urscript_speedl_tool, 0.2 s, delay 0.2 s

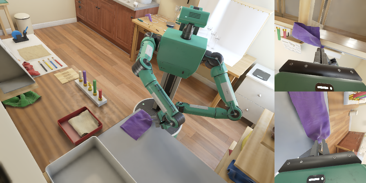R 232 863 695, -45 71 54, -50 -70 51, 14. L 293 921 761, -83 0 -56, 56 8 -83, 2. Base. Camera 1727, 10 67 74, 99 -14 0

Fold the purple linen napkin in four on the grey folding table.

speedl(in_tool([-0.001, 0.004, -0.046, 0.00, 0.00, 0.00]), a=5) # right
rq_move(223) # right
speedl(in_tool([0.000, 0.000, 0.000, 0.00, 0.00, 0.00]), a=5) # left
rq_move(254) # left
set_base([0.000, 0.000, 0.00])
